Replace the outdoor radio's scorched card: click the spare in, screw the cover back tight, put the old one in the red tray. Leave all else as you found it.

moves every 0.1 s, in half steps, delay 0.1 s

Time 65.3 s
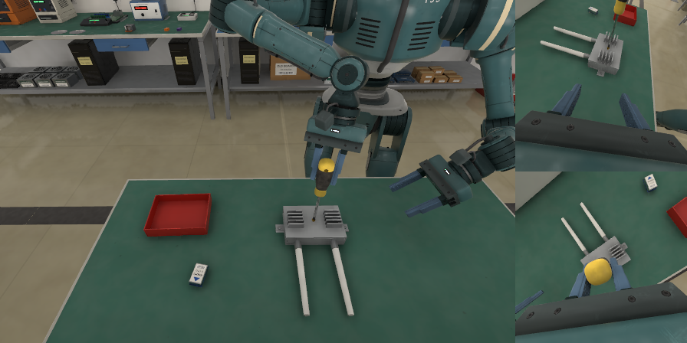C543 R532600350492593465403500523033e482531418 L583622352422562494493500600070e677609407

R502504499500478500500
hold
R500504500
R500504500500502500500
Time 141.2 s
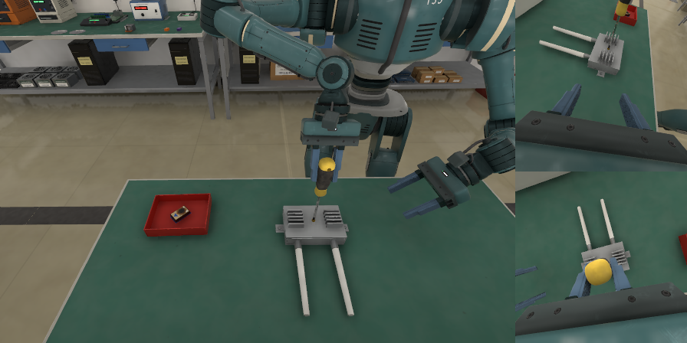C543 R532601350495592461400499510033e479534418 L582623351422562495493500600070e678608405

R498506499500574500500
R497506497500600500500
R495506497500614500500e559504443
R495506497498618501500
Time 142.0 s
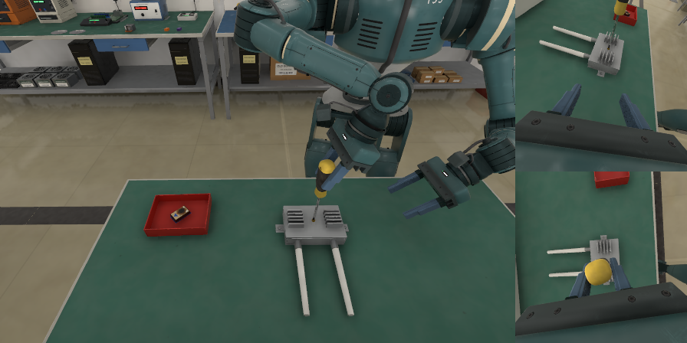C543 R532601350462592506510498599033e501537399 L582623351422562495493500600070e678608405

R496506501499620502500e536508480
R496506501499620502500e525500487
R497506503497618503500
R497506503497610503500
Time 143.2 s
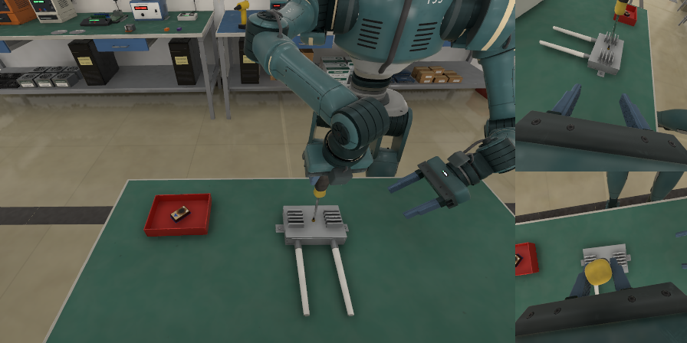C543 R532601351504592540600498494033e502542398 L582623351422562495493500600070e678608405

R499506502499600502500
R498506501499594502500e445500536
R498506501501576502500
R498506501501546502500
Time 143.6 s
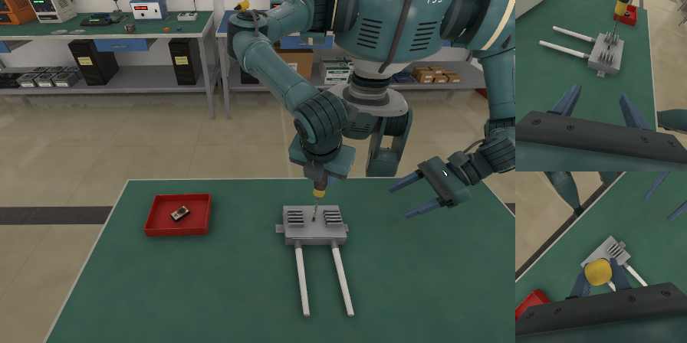C543 R532601351527592530577498437033e492542405 L582623351422562494493500600070e678608405

hold
hold
hold
R499506498501498502500
R499504498501494502500
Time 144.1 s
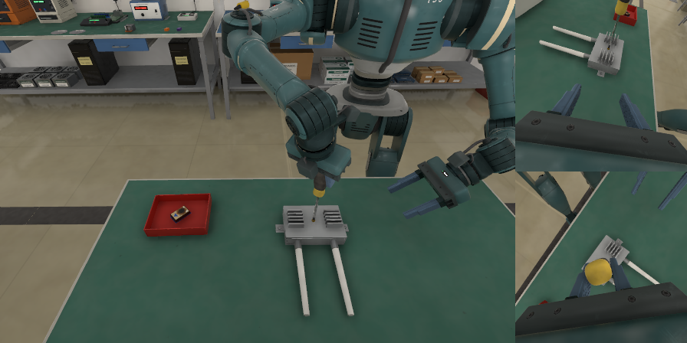C543 R532601352529592528573498432033e491542406 L582623351422562495493500600070e678608405

R499500498501494502500
R499496498
R500488500
R498480501
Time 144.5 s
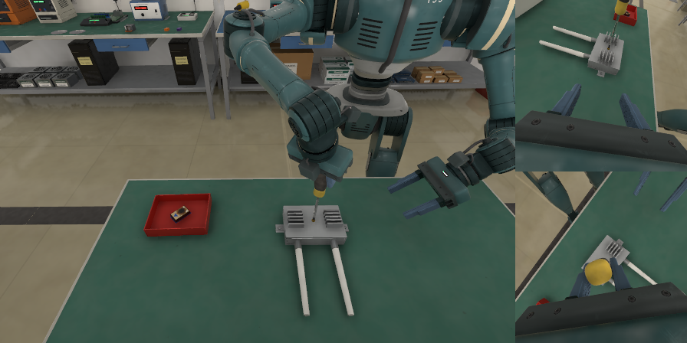C543 R532600351527592529575499434033e492542405 L582623351422562495493500600070e678608405

R498476501498500501500
R496476501496498501500
R483478505485492506500
R467484509472488510500
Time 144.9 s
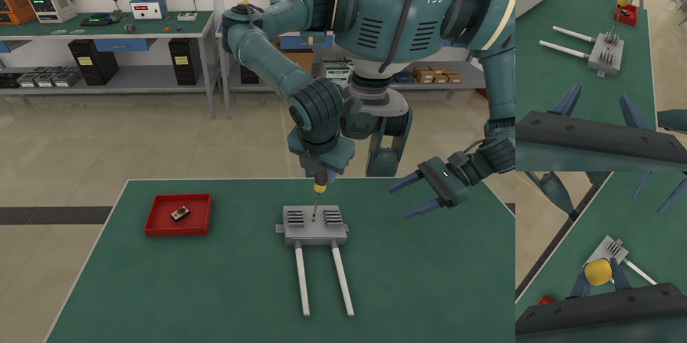C543 R531596351525593527576498435033e489539407 L582623351422562495493500600070e678608405

R454502513458484513500
R446524515450480516500
R442544516447478519500
R443560518447476519500
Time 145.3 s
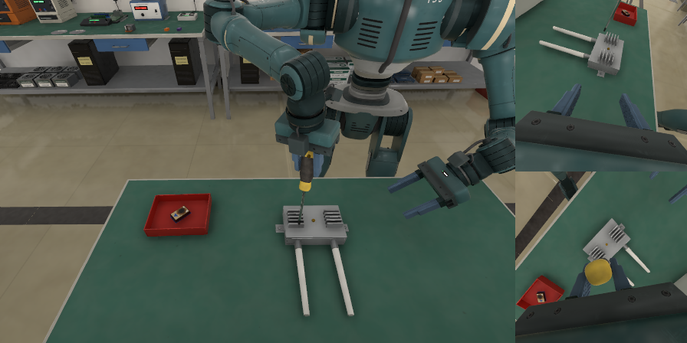C543 R521598354512599497585488448033e475538423 L582623351422562495493500600070e678608405

R446570517446476517500
R448576514445478517500
R448576514445478517500
R450570516446478517500
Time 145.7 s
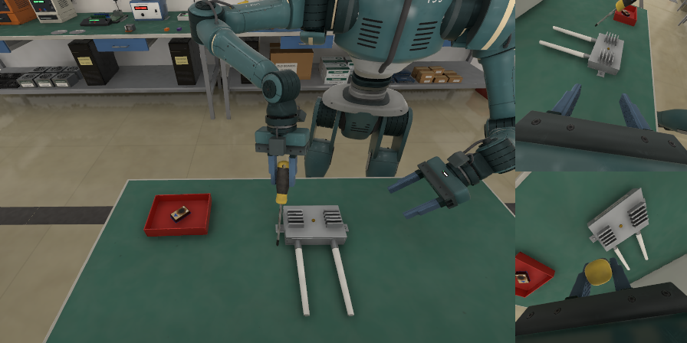C543 R508614358502591458594484470033e465546443 L582623351422562495493500600070e678608405

R464552512460484513500
R477534506474490509500
R482526503479492508500
R481526505479492508500e499530534
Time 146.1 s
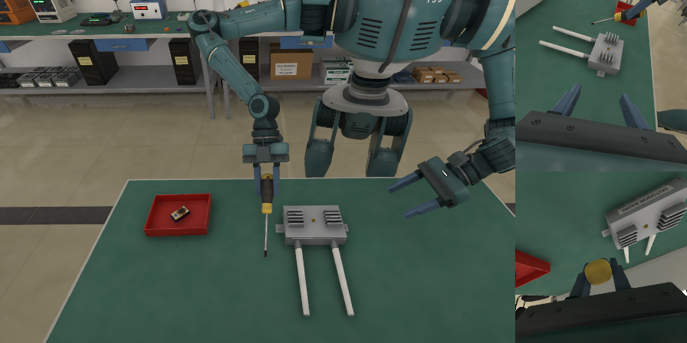C543 R501624360500577437598487484033e464551452 L582623351422562495493500600070e678608405

R483526505479492506500e501544541
R488522503483492505500e506554544
R499514498486494504500e511560541
R496510501490496503500e516562543
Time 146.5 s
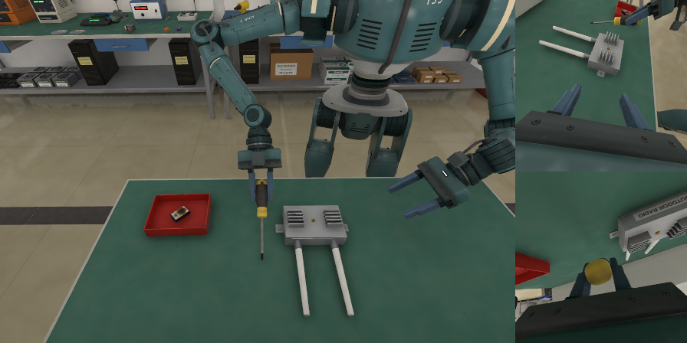C543 R498629361501567426599490493033e465564462 L582623351422562495493500600070e678608405

R485510506490500503500e519558547
R486508504490500503500e522552542
R494508500492498502500e524550535
R488510503492498502500e525548537
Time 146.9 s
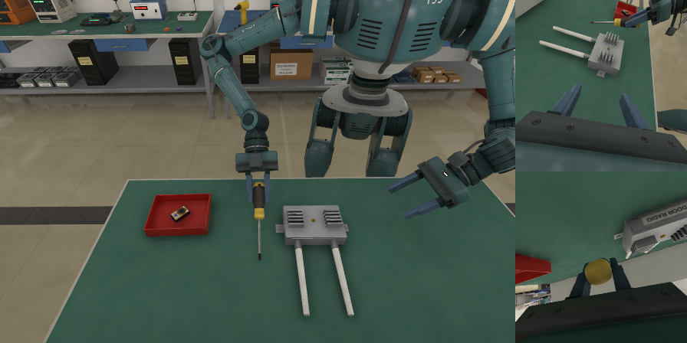C543 R496632362501562422600492496033e469575471 L582623351422562495493500600070e678608405

R485510506490498503500e524540535
R488508503490498503500e520530528
R490508503493498504500e518526520
R490510503493498504500e518524520
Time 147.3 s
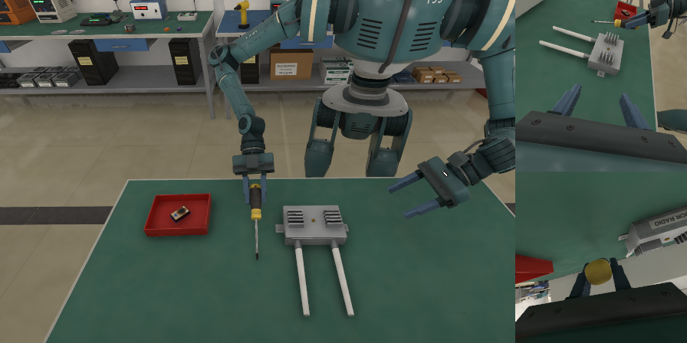C543 R494634363502557418600494498033e473582477 L582623351422562495493500600070e678608405

R492510502490498503500e517522518
R492510502490498503500e517520516
R493510504490498503500e519522516
R487516506487496506500e525526522
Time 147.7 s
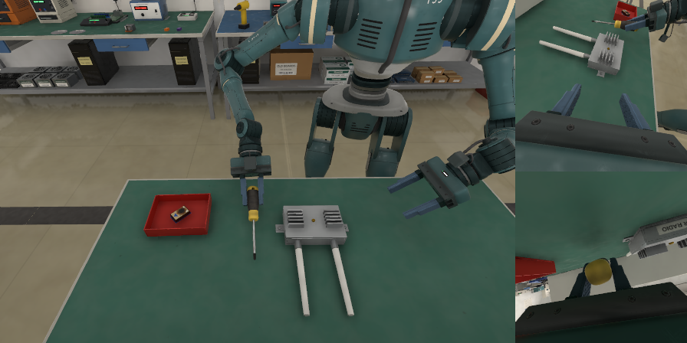C543 R492636363502552415600496500033e477587481 L582623351422562495493500600070e678608405

R483522507483494507500e527528522
R489516505488496503500e518518514
hold
R500498500498500501500
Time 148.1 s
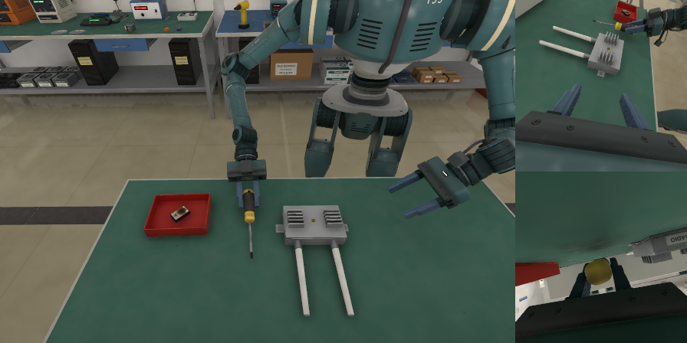C543 R490640365504545411600500504033e481591484 L582623351422562495493500600070e678608405

hold
R500500500
hold
R502508499
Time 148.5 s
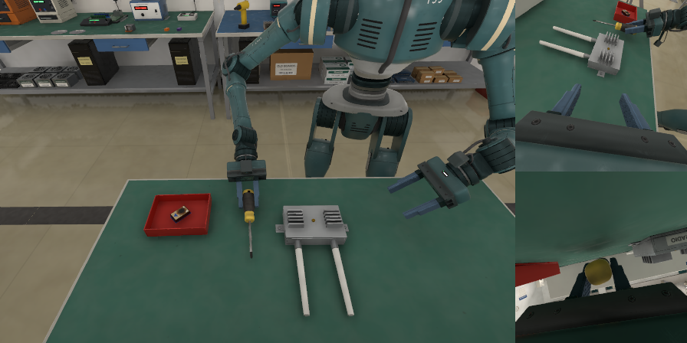C543 R490640365504544410600500504033e481591484 L582623351422562495493500600070e678608405

R501514498
R501522498
R501526498e515518496
R502520499e514516498
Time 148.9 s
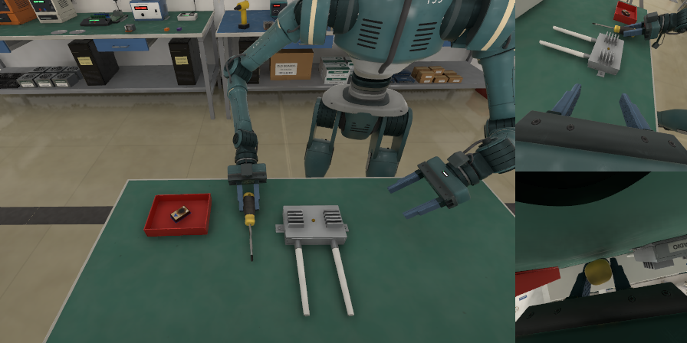C543 R490645364504544410600500504033e483594483 L582623351422562495493500600070e678608405

R500510500500498500527e508508500
R500510500e504504499
Re502502499
R496506501500502500500
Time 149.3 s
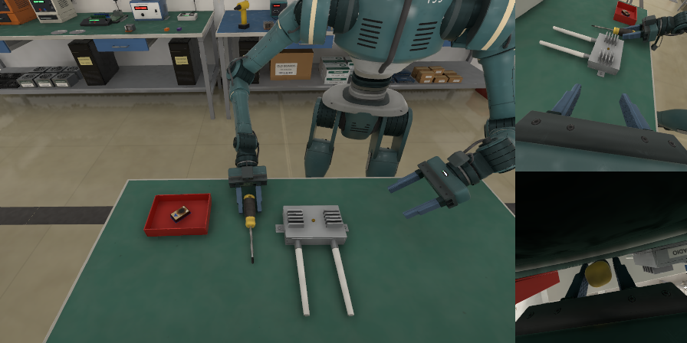C543 R491645364505544410600500505051e485595484 L583623351422562494493500600070e678608405

R494506500
hold
R496506499
hold
hold
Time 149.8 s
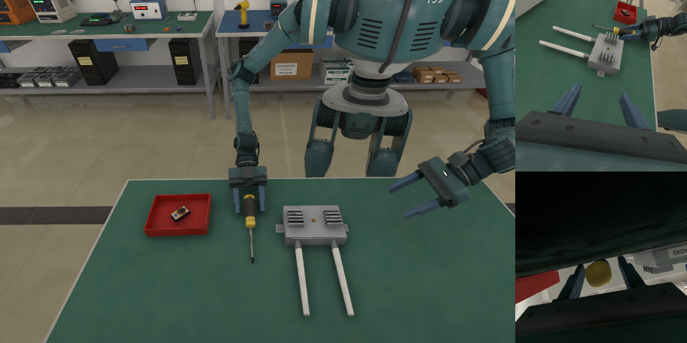C543 R490645364504543410600500505059e486596484 L582623351422562495493500600070e678608405

R497496505
R497482511502500499540
R498458521502500499540
R496442532500500500540e491474542
R497432542500500500540e498472554
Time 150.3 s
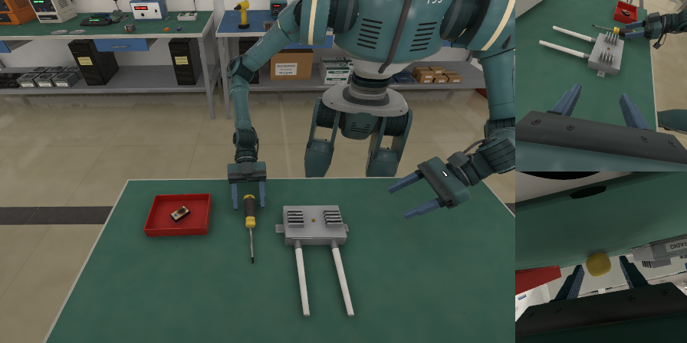C543 R490639368504544410600500504074e484592490 L582623351422562495493500600070e678608405

R497430549500500500532e506472561
R497442542e507476550
R497462528e503480532
R499482513e500488515
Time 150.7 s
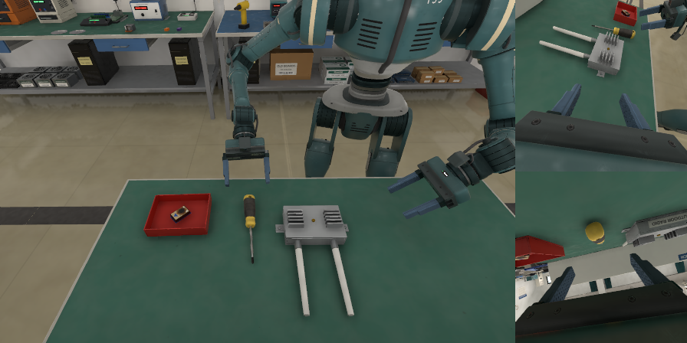C543 R489626377504544410600500505110e484586500 L582623351422562495493500600070e678608405

R501494502
hold
hold
hold
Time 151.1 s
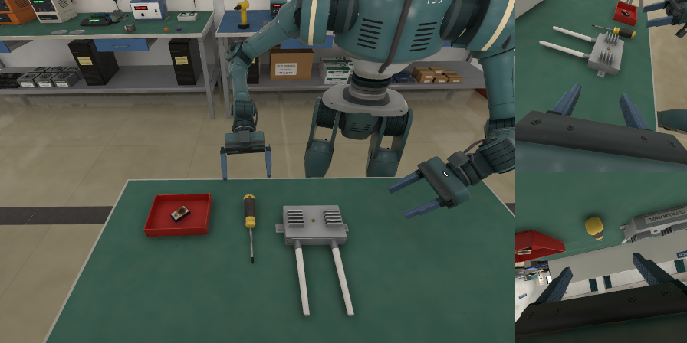C543 R489624378504544410600500505110e484586501 L582623351422562495493500600070e678608405

hold
hold
hold
hold
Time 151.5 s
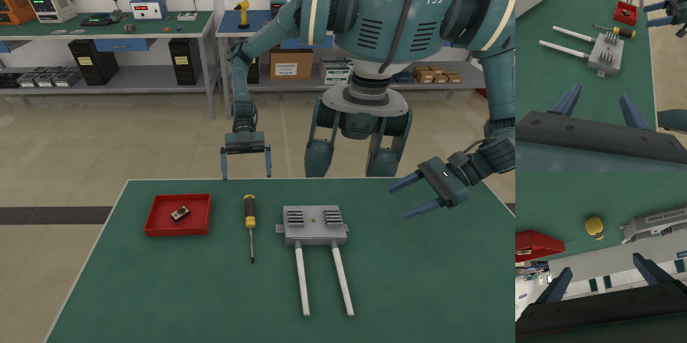C543 R489624378504544410600500505110e484586501 L582623351422562495493500600070e678608405

hold
hold
hold
hold
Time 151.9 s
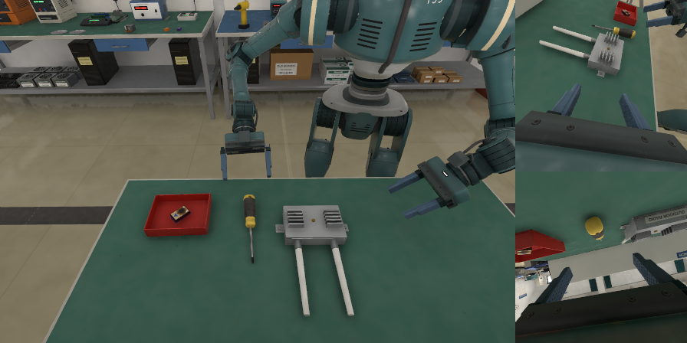C543 R489624378504544410600500505110e484586501 L582623351422562495493500600070e678608405

done
